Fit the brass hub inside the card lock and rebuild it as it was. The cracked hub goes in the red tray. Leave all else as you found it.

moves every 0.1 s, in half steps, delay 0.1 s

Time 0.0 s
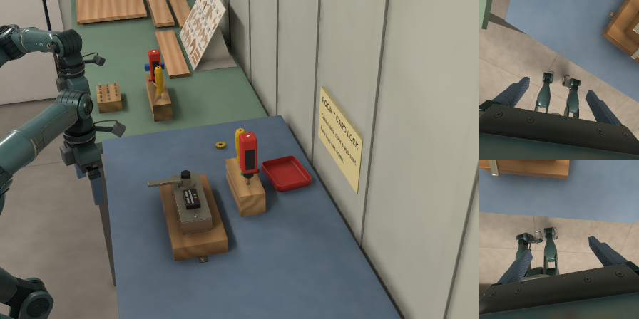C534 R409710539500600500550500413110e384652468 L383713627500600500550500413110e329676676

hold
R502500499
R509500491500504497500
R519500482505510494500
R531500471507516490500
R542502460508520487500
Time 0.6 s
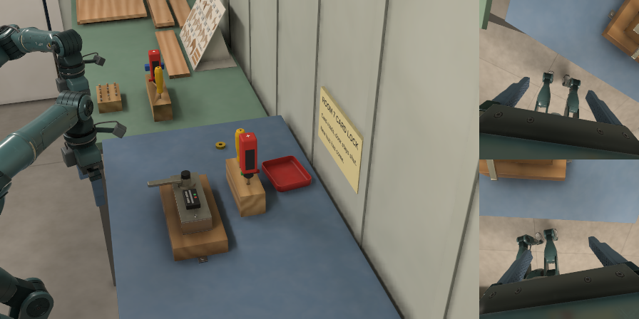C534 R410710538502600500548500412110e383654466 L383713628500600500550500413110e329676676

R549508452511526485500
R553514450514528485500
R555522453514528485500
R556528465516528484500
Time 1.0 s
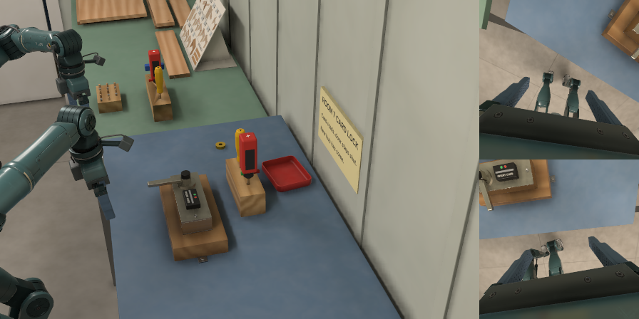C534 R420712528513599509531504405110e381667455 L383713627500600500550500413110e329677676

R554534479516526484500
R551536493517524486500e522598489
R549534509515520487500e536602502
R544530527512514486500e540594515
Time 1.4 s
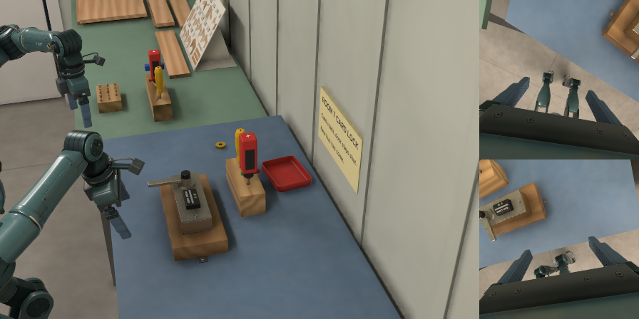C534 R432719522526595517513514402110e384687449 L383713627500600500550500413110e329677676

R539524541511510485500e544578527
R533516545509508486500e541562530
R525508549509506489500e539548534
R520502545507504490500e535534534
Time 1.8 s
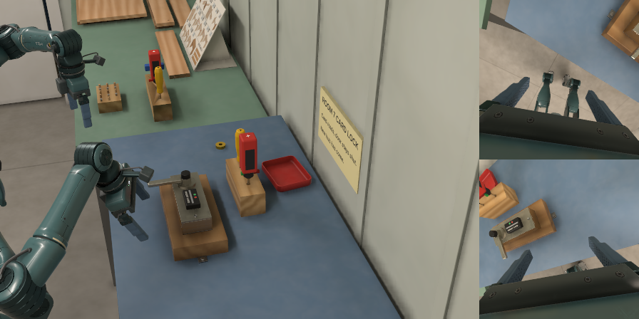C534 R440724530537590522506521403110e393705454 L383714627500600500550500413110e329676676

R513500535506502491500
R506500523
R503500510
hold
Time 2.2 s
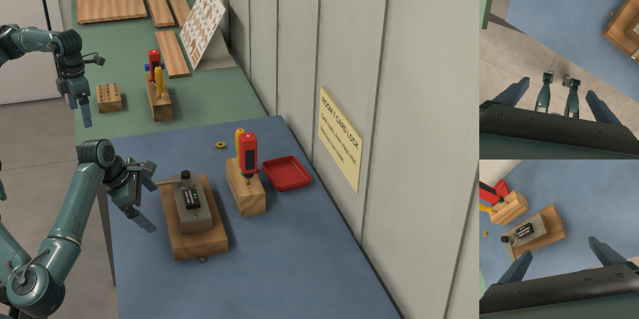C534 R443725538543587525506525403110e399710460 L383713627500600500550500413110e329676676

hold
R487496517509522509460 L499494523500496500464e483492507
R472494537520546518460 L498490548500494500500e468484513
R456492556527570527460 L497486571500492500500e460490519
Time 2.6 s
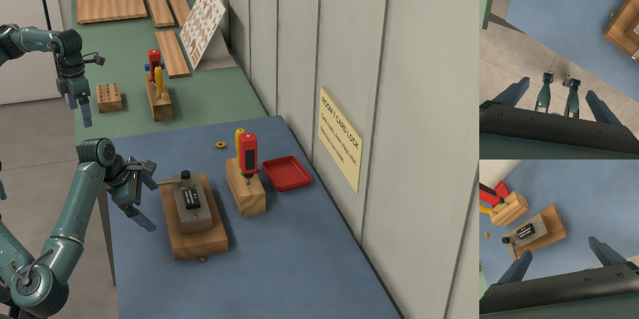C534 R443724539542587525499527404106e401712463 L383713629500600500551500414108e328676677

R446492566531588532460 L495482582500490500500e458494520
R445490571532594534460e558508598 L496480584500488500500e457484516
R447490570531592532462e545472576 L496482580500488500500e461482511
R448490565527592530500e538450564 L496482574502490499500
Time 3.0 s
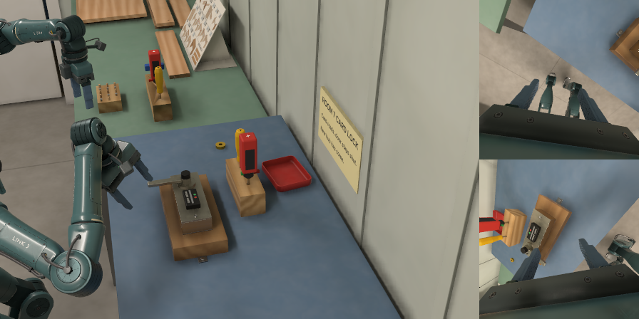C534 R434723551537590521448539424075e413718482 L383710643500600500556500417076e319673681

R448490565527594530500e533448563 L496484574500490500500
R447490567525594529500e528450566 L496486577500490500500e476496508
R446492569523596528500e523442567 L496484580500490500500e475486503
R444490570521598526500e516422560 L497482578502490499500e481488501
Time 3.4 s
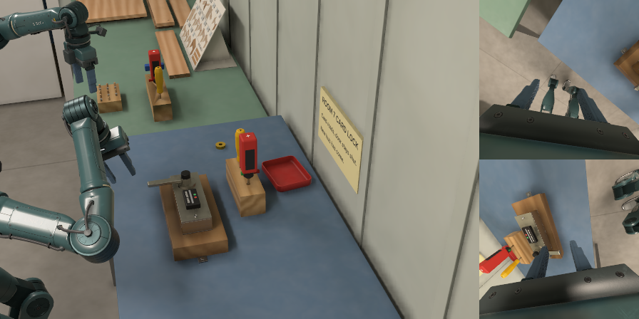C534 R421720567529594516405530492041e420707496 L382706662500600499563500422074e312672683

R444490570521602526500e505400555 L497482581503488500500
R443490571519604526500e496390552 L495482582501488502500
R441488572516608526500e488392563 L495482582500488500500e494486495
R440488575515612524500e484424578 L497484581502490499500e498484494
